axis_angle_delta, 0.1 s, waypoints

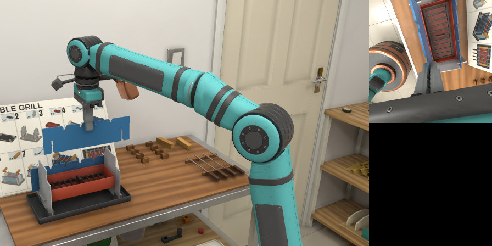R 652 345 285, 0 0 -100, 100 5 0, 3. Camera -498 699 742, 81 -48 -35, -50 -87 6

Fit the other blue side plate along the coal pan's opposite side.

position: -1.1 1.8 -2.4; rotation: 0.13 0.99 -0.09 0.8; gripper: 0.0
